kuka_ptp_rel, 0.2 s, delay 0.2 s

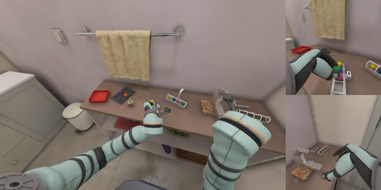R joints 36 -4 -12 139 16 -165 155, 458 -235 186, 70 0 -71, -1 -100 -1, 40, tips 12 3 105, 13 75 105, 5 36 62. L joints 34 13 -38 115 5 -116 148, 540 86 69, 67 -26 -69, -50 -85 -17, 17, tips 13 -23 104, 17 -50 105, 3 -54 105. Torso joints 181. Base. Camera 186 24 521, 67 23 -70, 27 -96 -6

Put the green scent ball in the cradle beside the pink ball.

R: PTP_REL {A1 0.07, A2 -0.02, A3 0.07, A4 0.02, A5 0.02, A6 -0.03, A7 -0.05}
R: GRIP(40.0)
L: PTP_REL {A1 -0.45, A2 0.39, A3 -1.48, A4 -1.87, A5 -1.42, A6 1.57, A7 1.72}
L: GRIP(1.8)
